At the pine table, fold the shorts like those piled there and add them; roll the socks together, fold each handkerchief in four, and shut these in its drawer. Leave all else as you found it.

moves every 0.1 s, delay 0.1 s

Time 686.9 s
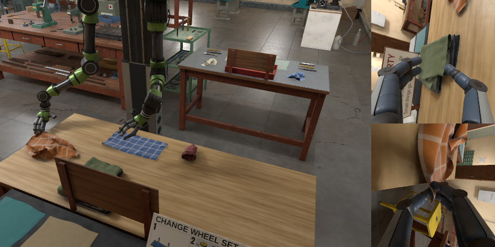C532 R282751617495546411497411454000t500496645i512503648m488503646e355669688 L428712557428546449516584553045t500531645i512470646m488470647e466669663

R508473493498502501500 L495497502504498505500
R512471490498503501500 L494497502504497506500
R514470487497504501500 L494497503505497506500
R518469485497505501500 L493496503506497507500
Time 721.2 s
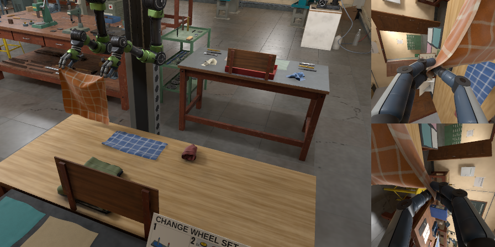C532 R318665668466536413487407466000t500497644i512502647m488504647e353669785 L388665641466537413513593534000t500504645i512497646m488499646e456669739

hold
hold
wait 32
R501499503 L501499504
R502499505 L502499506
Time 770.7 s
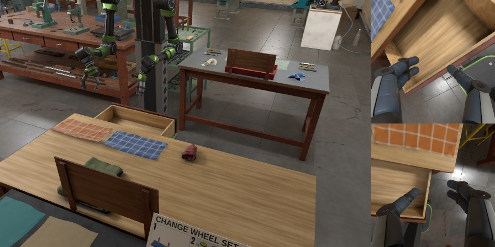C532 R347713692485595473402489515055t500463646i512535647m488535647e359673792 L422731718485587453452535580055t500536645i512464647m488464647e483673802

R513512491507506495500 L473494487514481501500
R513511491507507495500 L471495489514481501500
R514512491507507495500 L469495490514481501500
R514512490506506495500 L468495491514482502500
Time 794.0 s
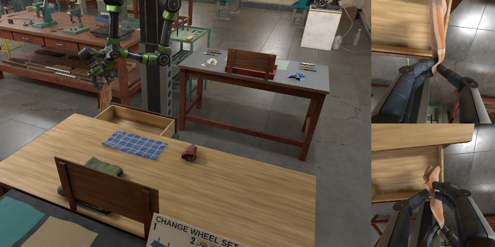C532 R361711696499600500407499537000t500492645i512506646m488507646e370675783 L372711725501600499407502536000t500514644i512499646m488500645e464675755

hold
hold
hold
hold
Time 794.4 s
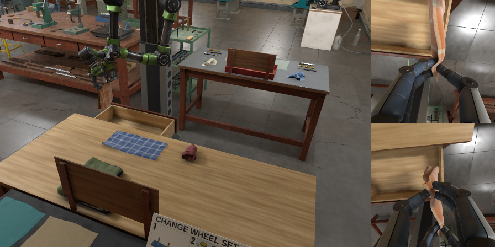C532 R361711696499600500407499537000t500492645i512506646m488507646e370675783 L372711725501600499407501536000t500514644i512499646m488500645e464675755

hold
hold
hold
hold
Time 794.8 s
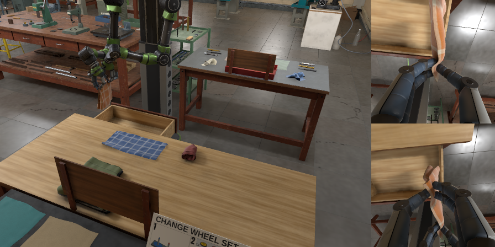C532 R361711696499600500407499537000t500492645i512506646m488507646e370675783 L372711725501600499407501536000t500514644i512499646m488500645e464675755

hold
hold
hold
hold
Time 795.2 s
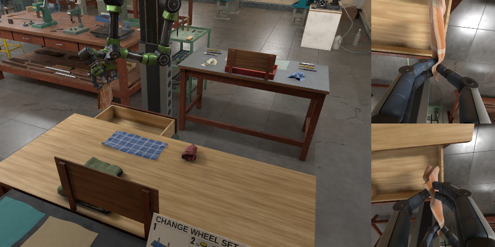C532 R361711696499600500407499537000t500492645i512506646m488507646e370675783 L372711725501600499407501536000t500514644i512499646m488500645e464675755

R501502500 L501502501
R501507500e499508498 L501507501e500508500
R501514500e499515498 L501515501e500516500
R501521501e499522498 L501522501e500523500
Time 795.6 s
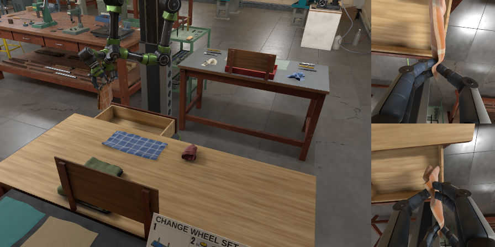C532 R361713696499600500407499537000t500492645i512506646m488507646e370677783 L372713725501600499407501536000t500514644i512499646m488500645e464678755

R500527500e500525499 L501528501e500525500
R500530500e500526500 L501530501e501526500
R501530501e500526500 L501530501e501526500
R501527501e500526499 L501527501e500526500
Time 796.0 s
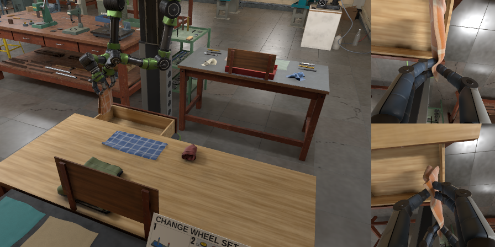C532 R361723696499600500407499537000t500492645i512506646m488507646e370686784 L372723725501600499407501536000t500514644i512499646m488500645e464687755

R501526501e500526499 L501526501e500526500
R501525500e500526498 L501526501e500526500
R501524500e499526498 L500524501e500526500
R501525500e500526498 L500526501e500526500
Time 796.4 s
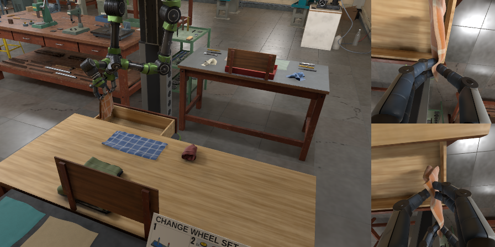C532 R361733696499600500407499537000t500492645i512506646m488507646e370695784 L372733725501600499407501536000t500514644i512499646m488500645e464696755

R501525500e500526499 L500525501e500526500
R500525500e500526499 L501525501e500526500
R500525501e500526499 L501525501e500526500
R500525501e500526498 L501525501e500526500
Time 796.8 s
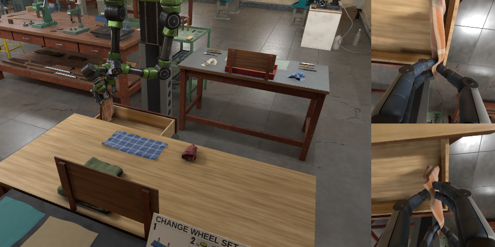C532 R361742696499600500407499537000t500492645i512506646m488507646e370704784 L372742725501600499407501536000t500514644i512499646m488500645e464705755

R501524501e500526498 L501525501e500526500
R501524500e500526498 L501525501e500526500
R501522500e499526498 L501522501e499526500
R501518500e499524497 L501517501e498524499
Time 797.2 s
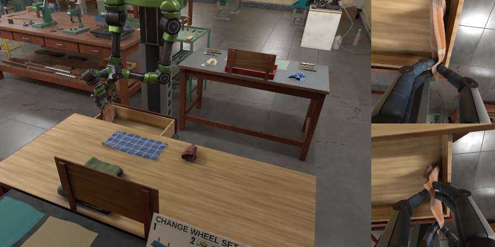C532 R361751696499600500407499537000t500492645i512506646m488507646e370713783 L372751725501600499407501536000t500514644i512499646m488500645e464714755

Re499516497 L500510501e498516499
hold
hold
hold
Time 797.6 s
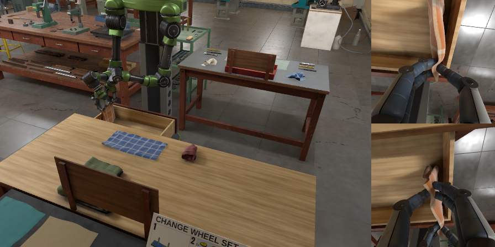C532 R361753696499600500407499537000t500492645i512506646m488507646e370717783 L372753725501600499407501536000t500514644i512499646m488500645e464718755

hold
hold
hold
L501500501
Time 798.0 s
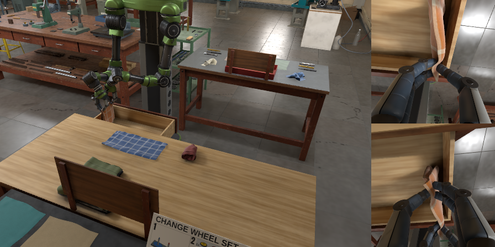C532 R361753696499600500407499537000t500492645i512506646m488507646e370717783 L372753725501600499407501536000t500514644i512499646m488500645e464718755

hold
hold
hold
hold
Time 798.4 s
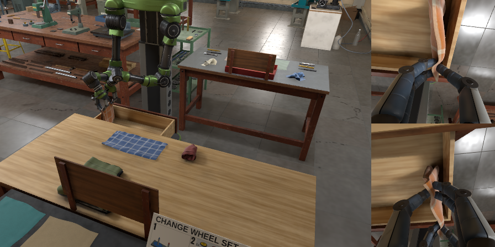C532 R361753696499600500407499537000t500492645i512506646m488507646e370717783 L372753725501600499407501536000t500514644i512499646m488500645e464718755

hold
hold
hold
hold
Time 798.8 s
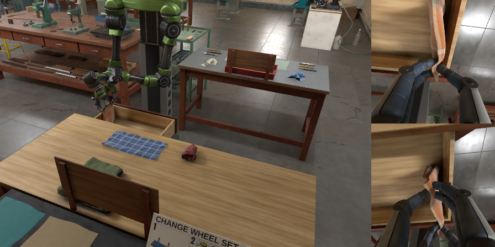C532 R361753696499600500407499537000t500492645i512506646m488507646e370717783 L372753725501600499407501536000t500514644i512499646m488500645e464718755

hold
hold
hold
hold
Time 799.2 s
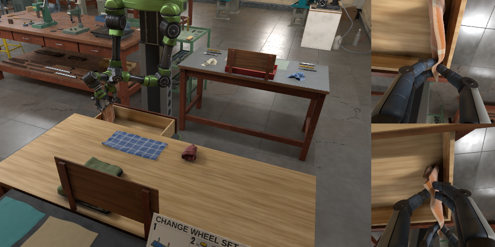C532 R361753696499600500407499537000t500492645i512506646m488507646e370717783 L372753725501600499407501536000t500514644i512499646m488500645e464718755

hold
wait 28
R500502500 L501501501
R500504500 L501503501
R500506500 L501506501
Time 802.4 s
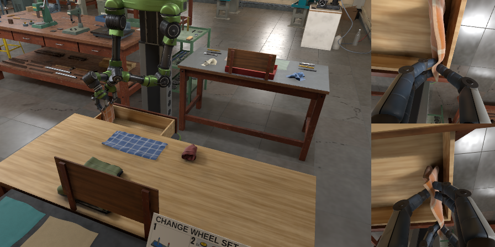C532 R361754696499600500407499537000t500492645i512506646m488507646e370717783 L372753725501600499407501536000t500514644i512499646m488500645e464718755

R500507500 L501508501
R501510500 L501511502
R502511500 L502512501
R506509498501499502500 L506509499501501502500
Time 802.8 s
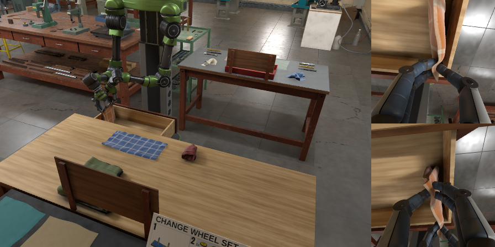C532 R361757696499600500407499537000t500492645i512506646m488507646e370717784 L372757725501600499407501536000t500514644i512499646m488500645e464718756

R512505496502499504500 L512506497502501504500
R517502493502500506500 L518503495502500506500
R520502492502500507500 L521502494502500508500
R522502492502500508500 L523502493503500508500
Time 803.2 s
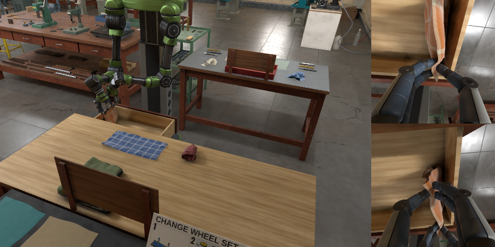C532 R365759695494600503407494536000t500492645i512506646m488507646e371717782 L376759724497600501407496537000t500514644i512499646m488500645e470719758

R523503492503500508500 L523504493503500508500
R522504492503500508500 L522505493503500508500
R522505492503500508500 L521507493503500508500
R521506492502500508500 L521507494503500508500
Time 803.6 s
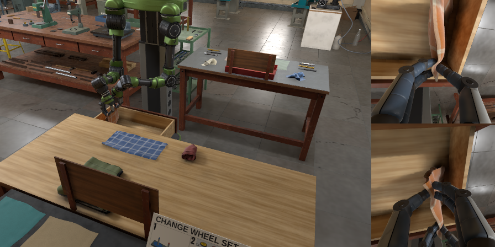C532 R372760692485599507408483535000t500492645i512506646m488507646e374716779 L383760721487599505408486536000t500514644i512499646m488500645e477719761

R521507493502500508500 L521508494503500508500
R520508493502500507500 L521509494502500508500
R520509493503500507500 L520511494502500507500
R519511493503501508500 L520512494503500507500
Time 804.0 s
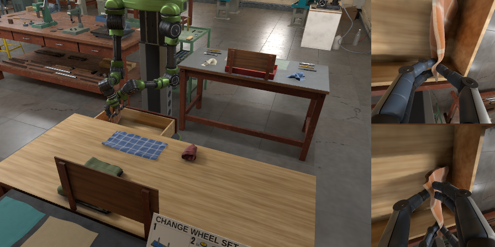C532 R379763689476596510410474535000t500492645i512506646m488507646e377715775 L390763718478597509410476536000t500514644i512499646m488500645e482719766

R519512493502500508500 L519513494503500508500
R518513493502500508500 L518513494503500508500
R518513494502500508500 L518514495503500508500
R517514494503500508500 L517515496503500508500
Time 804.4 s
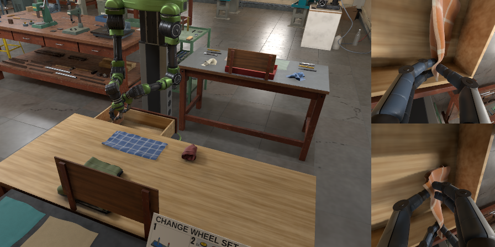C532 R385768687467593513413464534000t500492645i512506646m488507646e380714771 L396767716469594512412467534000t500514644i512499646m488500645e485719770

R516515494503500507500 L517516496503500508500
R515516494503500507500 L516517496503500508500
R514516495502500508500 L515518496503500507500
R513517496502500508500 L514518496502500507500
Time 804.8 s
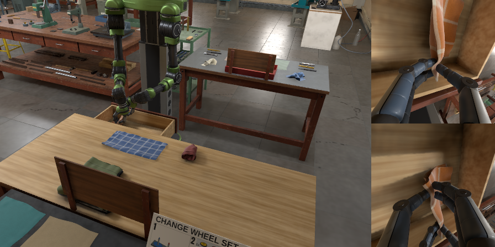C532 R391773685458589517417455532000t500492645i512506646m488507646e384711765 L401773714460590516416457533000t500514644i512499646m488500645e484719772

R512518496502500507500 L513519497502500507500
R511518496502500505500 L512519497502501506500
R510518496501500503500 L510520498
R509518497 L509519498
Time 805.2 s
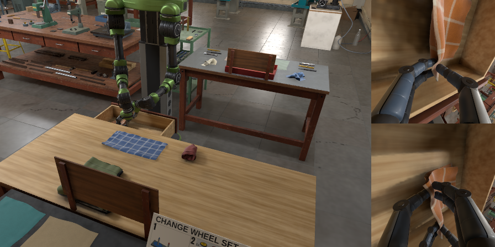C532 R394780683451585520421447530000t500492645i512506646m488507646e387708760 L405779712453586518420450532000t500514644i512499646m488500645e483719771

R508517498 L508518499
R506516498 L507517499
R504514499 L505515500
R503512499 L504513500
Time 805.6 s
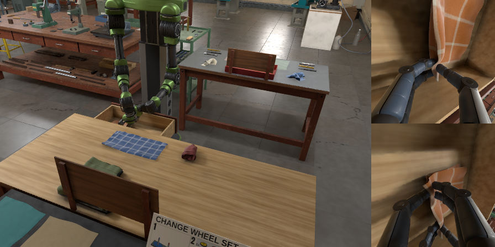C532 R397786682450584520421446530000t500492645i512506646m488507646e389706756 L408786711452586519420449532000t500514644i512499646m488500645e482719770

R502510500 L503511501500500500500
R502508500 L502509501
R501505500 L502506501
hold
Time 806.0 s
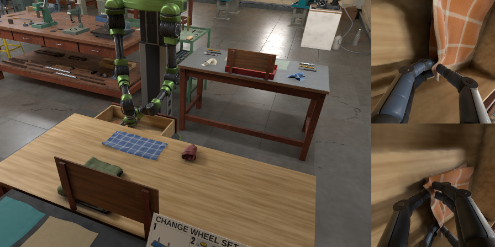C532 R398790682450585520421447530000t500492645i512506646m488507646e390705755 L409789711452586519420449531000t500514644i512499646m488500645e481719769

R500501500
hold
hold
hold
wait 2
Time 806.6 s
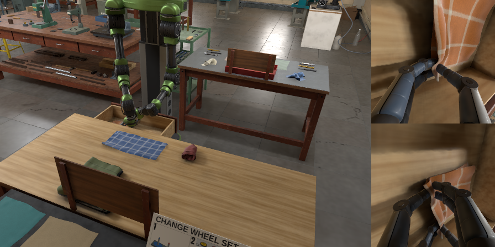C532 R398790682450585520421447530000t500492645i512506646m488507646e390705755 L409790711452586519420449531000t500514644i512499646m488500645e481719769

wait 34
R500500501500500501500 L501501501500500501500
R502500500501500503500 L502501501501500502500
R503500499501500504500 L504500500501500503500
R504500499501500504500 L505500500501500504500
R504500499501500504500 L505500500501500504500
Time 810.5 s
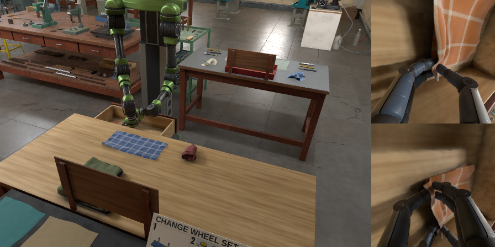C532 R399790681447582521423443529000t500492645i512506646m488507646e392703752 L410790710449584519422446530000t500514644i512499646m488500645e481719769

R504499499 L504500500501501503500
R502499500501501502500 L503500501501501502500
R501499500
hold
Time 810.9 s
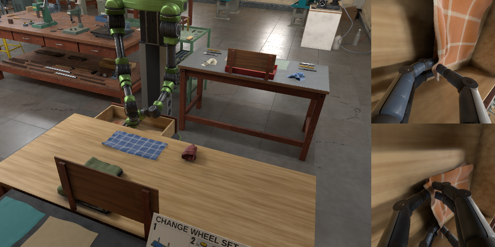C532 R400790681445581522425441529000t500492645i512506646m488507646e393701750 L411790710447582521424443530000t500514644i512499646m488500645e481719768

L500500502500500500500
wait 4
R499498501t500524486i500483491m500482490 L499499502t500479489i500516490m500513492
R498497501499500499500t500509495i500496497m500495497 L499498502t500490496i500502497m500499498
R498497501t500494500i500508500m500507500 L499498502499500499500t500502501i500488500m500486501
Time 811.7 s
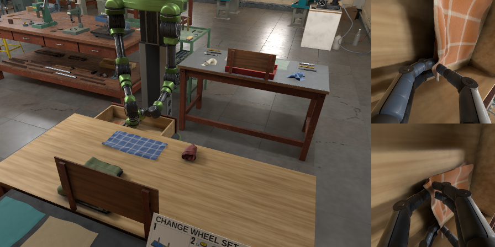C532 R400790681445581522425441529000t500492645i512506646m488507646e393701750 L411790710447582521424443530000t500513644i512499646m488500645e481719768

R498497501t500490501i500511501m500510501 L499498502t500505502i500485501m500484502
R498497502500500499500t500489501i500511502m500510501 L498497502499500498500t500507503i500484501m500484502
Rt500493501i500507501m500506501 Li500491501m500492501
R499498501t500498500i500502500m500502500 Lt500502500i500497500m500498500
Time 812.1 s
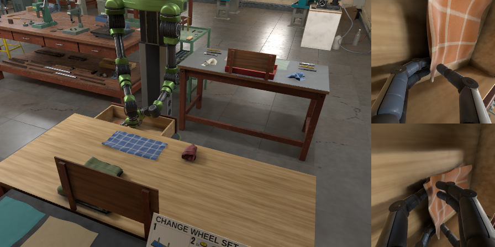C532 R400789681446581521424442530017t500482646i512516647m488517647e392702751 L411789710448583520423444530017t500518646i512484646m488483646e481719769

R501499501500500499500 L501499500m500501500
R503499500499500498500 L503499499500500499500i500501500
R506499499 L506499498499500498500t500499500
R508500498499500497500 L509500497499500497500
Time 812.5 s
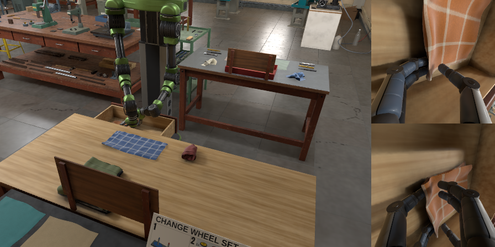C532 R400789681447582521423443530019t500481646i512517646m488517647e392702752 L411789710449584520422445530019t500519645i512483646m488483646e481719769

R512499496498500496500 L512500497498500496500
R514499495498500495500 L514500496498500495500
R516499495498500495500 L516499495498500494500
R517499495498500494500 L517499494498500494500
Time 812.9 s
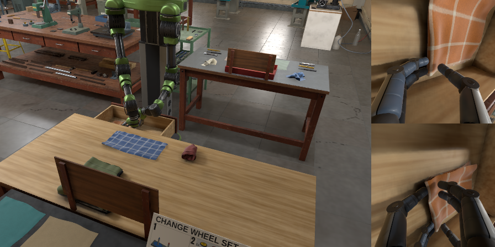C532 R405789679451585520421447531019t500481646i512517646m488517647e393701750 L416789708453586518420450532018t500518645i512483646m488483646e481719770

R517498494497500494500 L517498494498500494500
R516497495497500494500 L516497495498500494500
R513495496497500493500 L513495496497500493500
R509492497498500493500 L509492497497500493500
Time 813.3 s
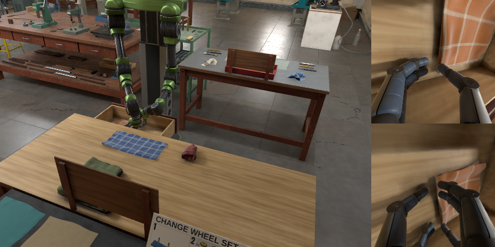C532 R411789677457589517417454532019t500481646i512517646m488517647e394701750 L422789706459590516416456533018t500518645i512483646m488483646e481719771

R505488499498500493500 L506488498497500493500
R503484499497500494500 L504485499498501493500
R502482500497500493500 L502482500498501493500
R501481501498500494500 L500481501498500494500
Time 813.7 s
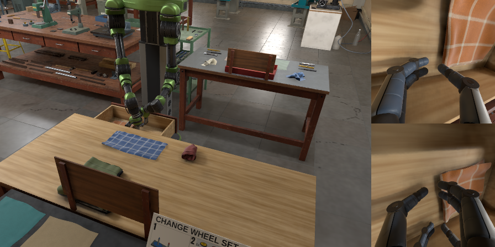C532 R413785676464592514414462534019t500481646i512517646m488517647e392704754 L424785705467593513413464534018t500518645i512483646m488483646e482719773

R500480501498500494500 L500480501497500494500
R499480502498500494500 L499480501497500494500
R499479501498500494500 L499479501498500494500
R499480501498500494500 L499479501498500494500
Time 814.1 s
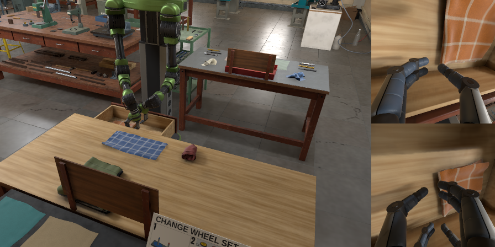C532 R414778676471595511411469535019t500481646i512517646m488517647e389707758 L424778705474596510411472535018t500518645i512483646m488483646e483719774

R499480501498500495500 L499479501498500495500
R499481502498500496500 L499481501498500496500
R499483502499500496500 L499483501498500496500
R499486501499500497500 L500486501
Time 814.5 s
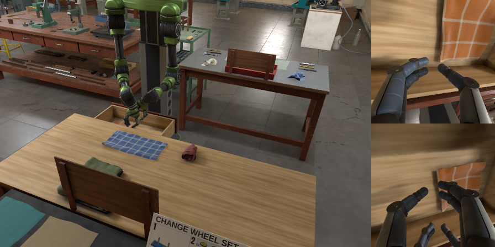C532 R413771676477597509410475535019t500481646i512517646m488517647e387709761 L424771705479598508409478536018t500518645i512483646m488483646e484718775

R499489501499500497500 L500490501499500497500
R500492501 L500492501
hold
hold
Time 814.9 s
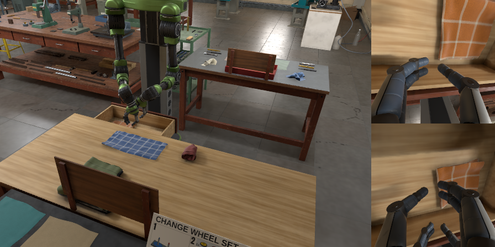C532 R413768676480598508409479535019t500481646i512517646m488517647e387709761 L425768705483598507409481536018t500518645i512483646m488483646e484718775

hold
hold
R499498501 L499498501
R499494501e500494499 L499494501e500494499
R499487501e500487499 L499487501e500488499
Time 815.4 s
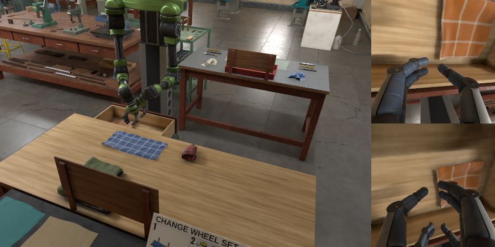C532 R413767676480598508409479535019t500481646i512517646m488517647e387709761 L424767705483598507409481536018t500518645i512483646m488483646e484718775

R500480501e500479499 L500480501e500480499
R500474501e500475499 L500474501e500476499
R500468501e500473499 L500468501e499474499
R500467501e500473499 L500468501e499474499
